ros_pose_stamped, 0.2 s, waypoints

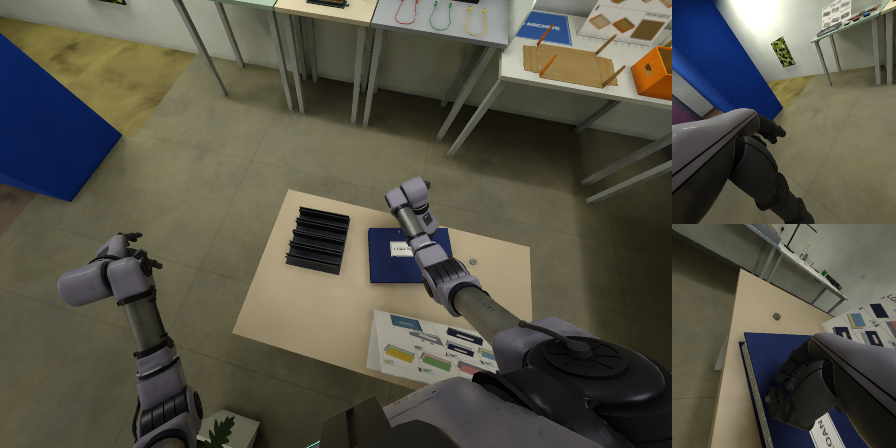R 375 -453 845, 1 0 -100, -93 -37 -1, 23, tips 15 26 124, 22 64 125, 5 63 125, -12 43 56, -28 40 51. L 576 432 1047, 14 -6 -99, -92 -39 -11, 96, tips 15 12 123, 26 -105 124, 5 -106 125, -16 -106 122, -40 -102 103. Base. Camera 212 -21 1702, 34 -14 -93, -37 -93 0
right_pose: {position: {x: 0.3747, y: -0.4525, z: 0.8449}, orientation: {x: -0.826, y: 0.563, z: -0.002, w: 0.003}}
right_gripper: {position: 0.0229}
right_thumb: {thumb_x: 0.0146, thumb_y: 0.0256, thumb_z: 0.1238}
right_index: {index_x: 0.0220, index_y: 0.0638, index_z: 0.1254}
right_middle: {middle_x: 0.0050, middle_y: 0.0632, middle_z: 0.1254}
right_ring: {ring_x: -0.0118, ring_y: 0.0430, ring_z: 0.0559}
right_little: {little_x: -0.0278, little_y: 0.0405, little_z: 0.0511}
left_pose: {position: {x: 0.5760, y: 0.4318, z: 1.0475}, orientation: {x: -0.830, y: 0.553, z: -0.075, w: 0.014}}
left_gripper: {position: 0.0960}
left_thumb: {thumb_x: 0.0150, thumb_y: 0.0120, thumb_z: 0.1231}
left_index: {index_x: 0.0259, index_y: -0.1055, index_z: 0.1244}
left_middle: {middle_x: 0.0050, middle_y: -0.1062, middle_z: 0.1253}
left_ring: {ring_x: -0.0161, ring_y: -0.1063, ring_z: 0.1217}
left_little: {little_x: -0.0397, little_y: -0.1020, little_z: 0.1032}
base: {forward: 0.0000, left: 0.0000, turn_left: 0.000}

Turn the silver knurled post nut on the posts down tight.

right_pose: {position: {x: 0.3740, y: -0.4521, z: 0.8444}, orientation: {x: -0.933, y: 0.360, z: -0.001, w: 0.003}}
right_gripper: {position: 0.0392}
right_thumb: {thumb_x: 0.0146, thumb_y: 0.0184, thumb_z: 0.1243}
right_index: {index_x: 0.0229, index_y: 0.0730, index_z: 0.1253}
right_middle: {middle_x: 0.0050, middle_y: 0.0734, middle_z: 0.1254}
right_ring: {ring_x: -0.0118, ring_y: 0.0419, ring_z: 0.0611}
right_little: {little_x: -0.0268, little_y: 0.0379, little_z: 0.0567}
left_pose: {position: {x: 0.5755, y: 0.4319, z: 1.0474}, orientation: {x: -0.830, y: 0.553, z: -0.075, w: 0.014}}
left_thumb: {thumb_x: 0.0150, thumb_y: 0.0119, thumb_z: 0.1231}
left_index: {index_x: 0.0259, index_y: -0.1054, index_z: 0.1244}
